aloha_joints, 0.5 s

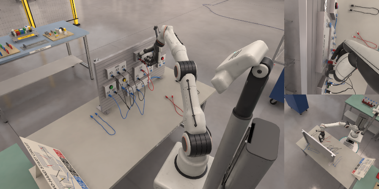R joints 51 44 46 -3 95 49, 666 -473 350, 70 54 -47, -18 -50 -85, 10, tips 25 44 155, 25 90 157, 9 61 105, -14 56 92, -30 55 84. Torso joints 531. Base. Camera -31 654 1093, 40 -67 -63, -85 -52 1
[0.882, 0.775, 0.798, -0.049, 1.657, 0.863, 0.07, 0.025, 0.044, 0.155, 0.025, 0.090, 0.157, 0.009, 0.061, 0.105, -0.014, 0.056, 0.092, -0.030, 0.055, 0.084, 0.531, 0.000, 0.000, 0.000]

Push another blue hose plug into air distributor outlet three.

[0.890, 0.784, 0.777, -0.057, 1.677, 0.852, 0.07, 0.025, 0.045, 0.154, 0.025, 0.089, 0.157, 0.009, 0.062, 0.105, -0.014, 0.057, 0.094, -0.030, 0.055, 0.085, 0.531, 0.000, 0.000, 0.000]
